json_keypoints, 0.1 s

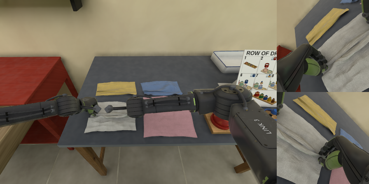R 481 34 15, 0 1 -100, 100 8 0, 7, tips 15 38 123, 21 55 124, 4 64 124, -13 56 121, -28 59 110. L 486 231 16, 1 0 -100, -99 12 -1, 2, tips 16 -39 125, 21 -56 126, 4 -56 126, -12 -48 122, -28 -50 109. Base. Head 0 46. Camera 102 1 575, 69 0 -72, 0 -100 0
{"right": {"points": [480.5, 33.4, 134.5, 467.0, 33.3, 14.5, 494.1, 35.3, 14.6], "thumb": [15.4, 37.7, 122.6], "index": [21.3, 55.5, 124.1], "middle": [4.4, 64.1, 124.3], "ring": [-12.5, 56.4, 121.4], "little": [-27.7, 59.0, 109.5]}, "left": {"points": [484.7, 231.1, 135.8, 474.7, 231.8, 15.8, 496.3, 229.3, 15.9], "thumb": [15.6, -39.0, 124.7], "index": [21.2, -55.9, 126.1], "middle": [4.0, -55.7, 125.7], "ring": [-12.0, -47.7, 122.0], "little": [-27.7, -49.5, 108.9]}, "base": [0.0, 0.0, 0.000], "head": [0.000, 0.804]}

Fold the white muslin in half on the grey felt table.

{"right": {"points": [481.0, 33.1, 133.0, 470.9, 33.2, 13.0, 490.8, 34.7, 13.0], "thumb": [15.5, 40.7, 121.6], "index": [21.1, 53.2, 123.4], "middle": [4.3, 63.3, 124.2], "ring": [-12.6, 57.2, 121.4], "little": [-27.6, 58.5, 109.5]}, "left": {"points": [484.8, 231.8, 132.6, 475.1, 232.8, 12.6, 495.0, 230.6, 12.6], "thumb": [15.6, -50.3, 120.9], "index": [20.1, -47.1, 123.1], "middle": [4.0, -51.2, 124.2], "ring": [-12.1, -47.8, 122.0], "little": [-27.7, -49.7, 108.9]}, "base": [0.1, 0.0, 0.000]}
